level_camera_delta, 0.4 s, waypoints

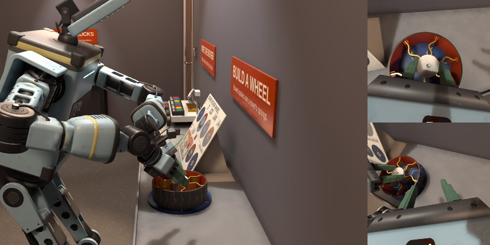R -19 478 1110, 55 71 44, 62 0 -79, 60. L -15 544 1279, 58 79 -21, -33 0 -94, 51. Camera 630, 0 27 96, 100 0 0

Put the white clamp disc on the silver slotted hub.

R500499500500500500500 L500500500499500500517
